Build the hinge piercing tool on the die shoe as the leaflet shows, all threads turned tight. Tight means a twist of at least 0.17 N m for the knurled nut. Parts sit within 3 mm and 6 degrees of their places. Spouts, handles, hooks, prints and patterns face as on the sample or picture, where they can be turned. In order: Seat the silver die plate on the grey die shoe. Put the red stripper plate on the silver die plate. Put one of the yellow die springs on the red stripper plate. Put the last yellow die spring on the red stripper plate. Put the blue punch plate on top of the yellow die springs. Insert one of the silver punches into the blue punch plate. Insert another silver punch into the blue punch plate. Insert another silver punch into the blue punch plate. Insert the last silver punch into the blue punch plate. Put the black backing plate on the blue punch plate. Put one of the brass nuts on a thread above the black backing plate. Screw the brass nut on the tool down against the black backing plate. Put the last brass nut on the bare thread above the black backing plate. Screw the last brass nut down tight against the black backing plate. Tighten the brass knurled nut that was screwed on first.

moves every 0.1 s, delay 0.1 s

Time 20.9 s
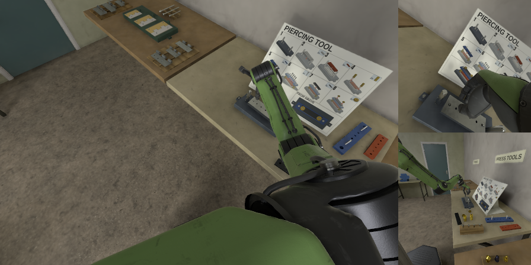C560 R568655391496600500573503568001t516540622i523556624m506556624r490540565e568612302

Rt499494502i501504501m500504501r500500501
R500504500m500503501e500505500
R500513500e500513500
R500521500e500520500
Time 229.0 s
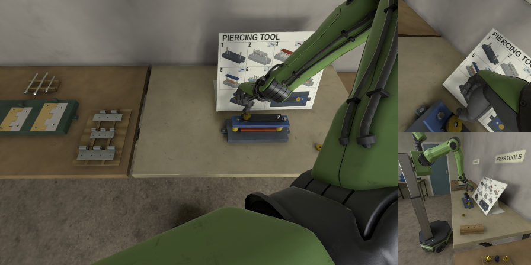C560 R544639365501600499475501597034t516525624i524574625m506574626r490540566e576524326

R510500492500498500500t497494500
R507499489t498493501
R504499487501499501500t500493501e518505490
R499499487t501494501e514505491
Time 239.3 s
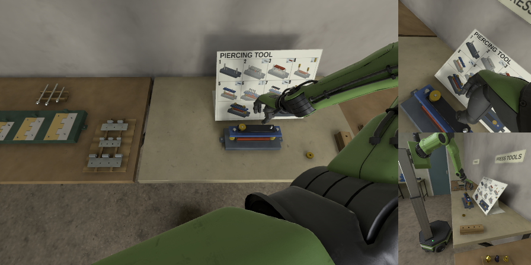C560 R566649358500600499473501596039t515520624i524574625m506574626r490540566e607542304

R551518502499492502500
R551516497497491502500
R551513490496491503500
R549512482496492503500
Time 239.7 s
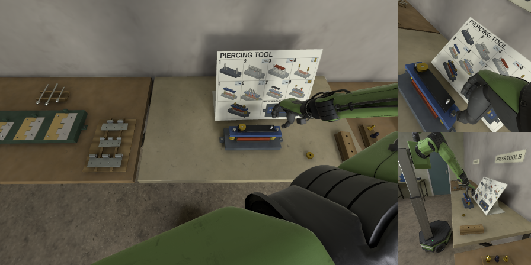C560 R586655357497600497463502593039t515520624i524574625m506574626r490540566e612549296

R547511476497493503500
R543510471497494502500
R541510468497495502500
R539512467498498501500
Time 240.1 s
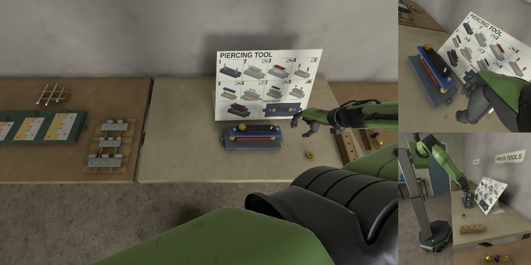C560 R606660348493599491453505588039t515520624i524574625m506574626r490540566e616555288

R537516468500502499500
R528521474503508496500
R518525482506513495500
R508523491506513495500
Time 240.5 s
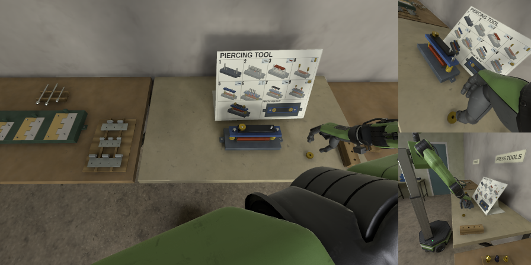C560 R622668334494600493458504591039t515520624i524574625m506574626r490540566e619565274

R501518497504511495500
R498511500503507497500
R499507500502505498500
hold
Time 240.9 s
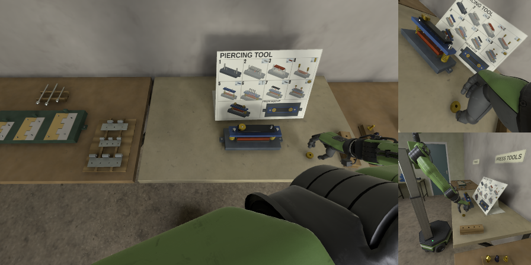C560 R623675333499600499471500596039t515520624i524574625m506574626r490540566e619569269

hold
hold
R498499501
hold
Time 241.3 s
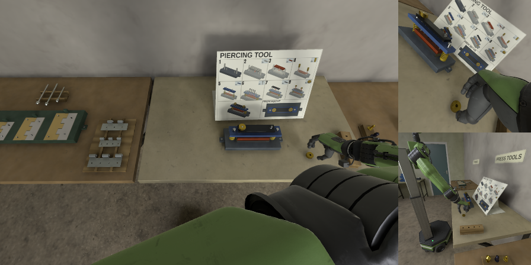C560 R623676333500600500473500596039t515520624i524574625m506574626r490540566e619570268

hold
hold
R499500500
R499505500e500505500
R500513500e500514500
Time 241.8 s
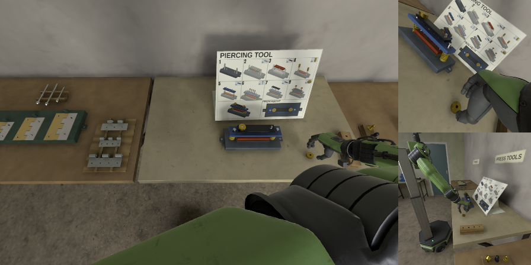C560 R623676333500600500473500596039t515520624i524574625m506574626r490540566e619570269

R500520500e500521499
R500522501e500522500
R500519501e500518501
R500510500e500510501
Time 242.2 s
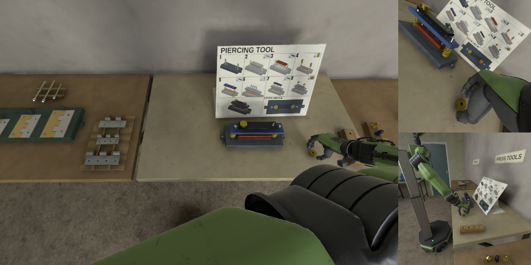C560 R622676333500600500473500596039t515520624i524574625m506574626r490540566e619571268

hold
hold
hold
hold
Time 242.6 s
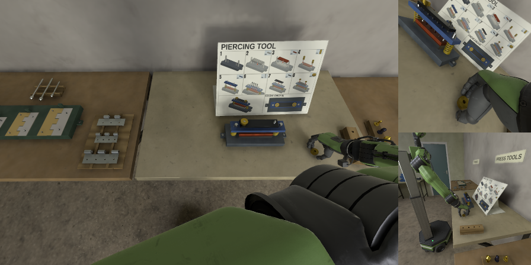C560 R623676333500600500473500596039t515520624i524574625m506574626r490540566e619570268

Rt500501500i500498500m500498500
R500500500t500505500i500495500m500494500
Ri500495500
Ri500495500m500494500
Rt500503500i500495500m500494500
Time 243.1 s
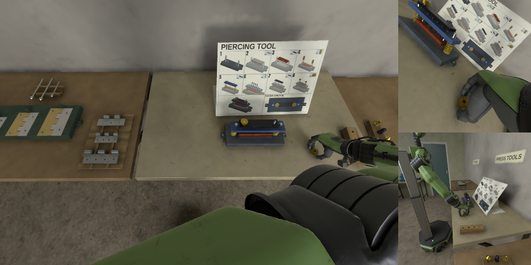C560 R623676333500600500473500596031t515523624i524570625m506570626r490540566e619570268

Rt500503500i500495500m500494500
Rt500504500i500495500m500494499
Rt500499500i500495500m500499499
Ri500495500
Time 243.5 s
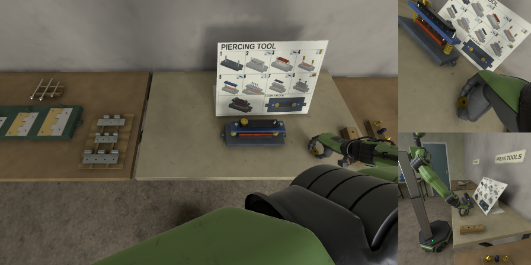C560 R623676333500600500473500596023t515526624i524564625m507564626r490540566e619570268

Rt500503499i500499499m500498499
Rt501509498i499499499m500496499r500500498
Rt501508499r500500497
hold
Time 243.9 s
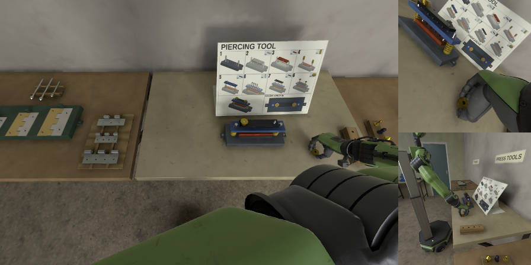C560 R623676333500600500473500596022t515525624i524563625m507563625r490540566e619570268

Rt500506499i500498499r500500497
Rr500500497
Rm499496499
Rt500507499r500501498
